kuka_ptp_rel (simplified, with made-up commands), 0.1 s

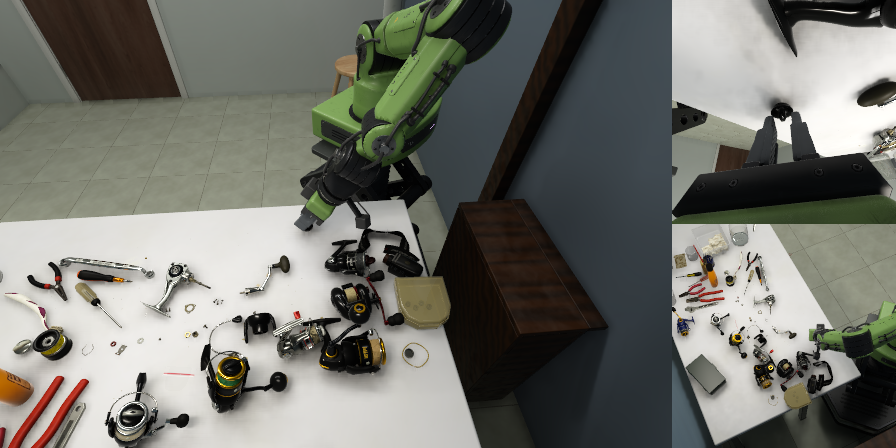R joints 31 60 -40 123 -3 13 106, 66 -330 29, -50 -17 -85, 31 -95 0, 22. Torso joints 171. Camera 461 -681 587, -44 51 -74, 76 65 0

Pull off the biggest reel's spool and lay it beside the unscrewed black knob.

PTP_REL {A1 -0.83, A2 -3.00, A3 -1.25, A4 0.46, A5 0.54, A6 2.33, A7 -1.60}
